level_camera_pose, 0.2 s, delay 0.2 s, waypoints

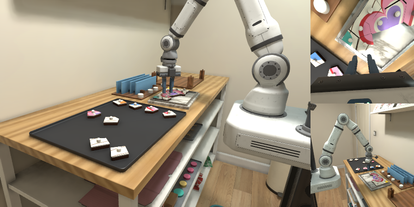R 70 246 964, 0 100 0, 93 0 37, 26. Base. Camera 1200, 1 31 95, 100 -4 0
R517561491500600500593500537026 B500500500

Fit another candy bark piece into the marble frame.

R503562470500600501592500540026
